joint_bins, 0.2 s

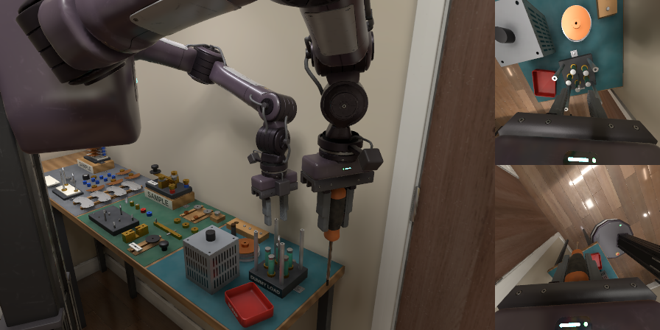R joints 115 53 -127 115 -69 7 -122, 431 -251 334, 0 1 -100, -100 -1 0, 29. L joints 72 21 -99 86 -69 -16 74, 450 35 186, 2 -7 -100, 98 19 1, 38. Torso joints 945. Base. Camera 116 -721 647, 30 88 -36, 94 -33 -1

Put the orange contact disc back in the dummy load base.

128 128 128 128 128 128 128 1 125 151 125 145 129 124 122 88 128 128 128 128
